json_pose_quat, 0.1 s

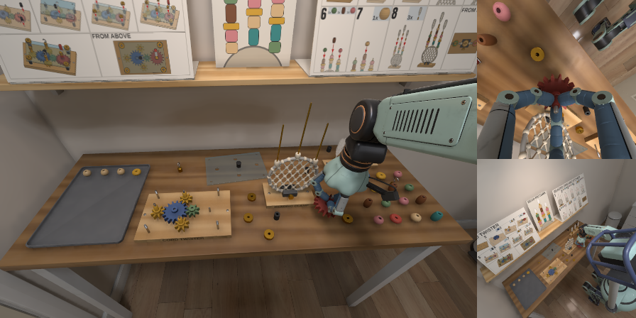R 415 -46 77, 6 3 -100, -28 96 1, 7, tips 0 -13 131, 10 5 132, -9 5 132. Base. Head -3 42. Camera 105 206 518, 74 -4 -67, -5 -100 0
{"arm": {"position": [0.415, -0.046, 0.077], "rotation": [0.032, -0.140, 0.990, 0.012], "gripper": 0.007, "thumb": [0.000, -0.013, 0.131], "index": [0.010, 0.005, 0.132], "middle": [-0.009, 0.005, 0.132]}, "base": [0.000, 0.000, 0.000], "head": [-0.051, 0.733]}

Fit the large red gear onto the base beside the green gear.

{"arm": {"position": [0.407, 0.013, 0.083], "rotation": [0.030, -0.096, 0.995, 0.015], "gripper": 0.000, "thumb": [0.000, -0.008, 0.128], "index": [0.001, 0.001, 0.126], "middle": [-0.001, 0.001, 0.126]}}
